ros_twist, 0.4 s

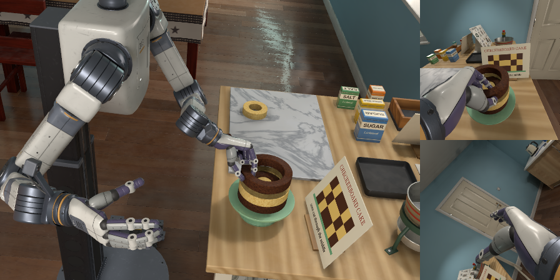R 255 -560 1276, 89 42 17, 43 -90 2, 96, tips 15 -12 123, 21 106 124, 4 106 125, -13 107 122, -28 104 102. L 458 -130 1010, 40 -39 -83, -87 -46 -20, 9, tips 16 -30 124, 16 -63 125, 7 -45 63, -10 -43 56, -22 -41 51. Base. Camera 383 -1148 1874, -3 80 -60, 99 10 8

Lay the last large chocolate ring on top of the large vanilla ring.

right_twist: {linear: {x: 0.000, y: 0.000, z: 0.000}, angular: {x: 0.00, y: 0.00, z: 0.00}}
right_gripper: {position: 0.096}
right_thumb: {thumb_x: 0.000, thumb_y: 0.000, thumb_z: 0.000}
right_index: {index_x: 0.000, index_y: 0.000, index_z: 0.000}
right_middle: {middle_x: 0.000, middle_y: 0.000, middle_z: 0.000}
right_ring: {ring_x: 0.000, ring_y: 0.000, ring_z: 0.000}
right_little: {little_x: 0.000, little_y: 0.000, little_z: 0.000}
left_twist: {linear: {x: 0.000, y: -0.004, z: -0.005}, angular: {x: 0.01, y: 0.01, z: 0.00}}
left_gripper: {position: 0.000}
left_thumb: {thumb_x: 0.000, thumb_y: 0.000, thumb_z: 0.000}
left_index: {index_x: 0.000, index_y: 0.000, index_z: 0.000}
left_middle: {middle_x: 0.000, middle_y: 0.000, middle_z: 0.000}
left_ring: {ring_x: 0.000, ring_y: 0.000, ring_z: 0.000}
left_little: {little_x: 0.000, little_y: 0.000, little_z: 0.000}
cmd_vel: {linear: {x: 0.000, y: 0.000}, angular: {z: 0.000}}
